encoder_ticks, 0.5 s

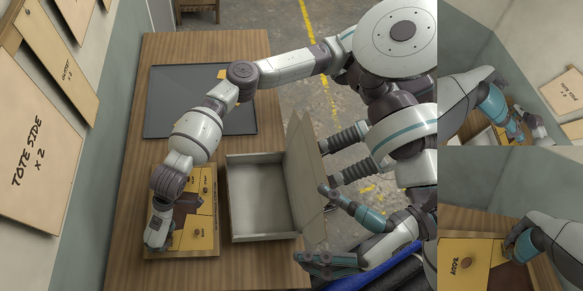R joints 129 -6 -89 48 89 -55 5, 917 313 900, 0 1 -100, 64 77 0, 6, tips 22 44 154, 34 69 155, 9 71 155. L joints 61 75 34 133 74 -89 118, 563 424 1285, 73 -60 -33, -59 -79 15, 119, tips 21 14 152, 30 -130 154, 6 -130 154. Torso joints 277. Base. Camera 768 520 1834, -8 -49 -87, -98 19 -1
3513,1981,1033,2595,3062,1423,2102,6,22,44,154,34,69,155,9,71,155,2747,2898,2429,3557,2893,1034,3391,119,21,14,152,30,-130,154,6,-130,154,277,0,0,2048

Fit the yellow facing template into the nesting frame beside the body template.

3515,1981,1034,2595,3062,1421,2102,20,22,37,154,34,78,155,9,80,155,2747,2898,2429,3557,2893,1034,3391,119,21,13,152,30,-130,154,6,-130,154,277,0,0,2048
